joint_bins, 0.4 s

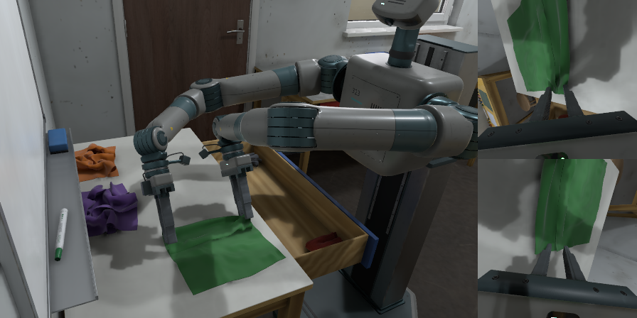R joints 78 24 -84 73 -76 63 -138, 721 -9 808, 1 57 -82, 0 82 57, 30. L joints 97 -9 -113 89 101 -101 96, 493 -24 808, 0 57 -82, 0 -82 -57, 30. Torso joints 604. Base. Camera 911 714 1469, -40 -77 -49, -90 44 5

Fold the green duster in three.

127 129 128 127 128 128 126 24 127 126 128 125 128 128 127 25 128 128 128 128
